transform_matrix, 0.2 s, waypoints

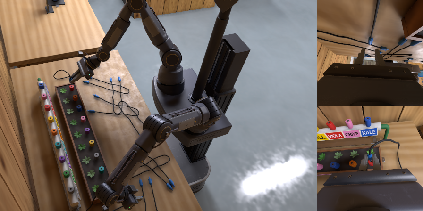R 576 -308 116, 77 0 -63, 0 -100 0, 13. L 476 393 54, -64 -9 -76, 13 -99 1, 29. Base. Camera 767 863 1326, -35 -54 -76, -90 41 13
right matrix: 0.635 -0.002 0.773 0.576 -0.001 -1.000 -0.001 -0.308 0.773 -0.001 -0.635 0.116; gripper: 0.013
left matrix: 0.758 0.128 -0.640 0.476 0.095 -0.992 -0.087 0.393 -0.645 0.005 -0.764 0.054; gripper: 0.029
base: 0.000 0.000 0.000

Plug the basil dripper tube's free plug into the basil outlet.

right matrix: 0.635 -0.002 0.773 0.576 -0.002 -1.000 -0.001 -0.309 0.773 -0.001 -0.635 0.111; gripper: 0.000
left matrix: 0.763 0.120 -0.636 0.476 0.092 -0.993 -0.077 0.394 -0.640 0.000 -0.768 0.046
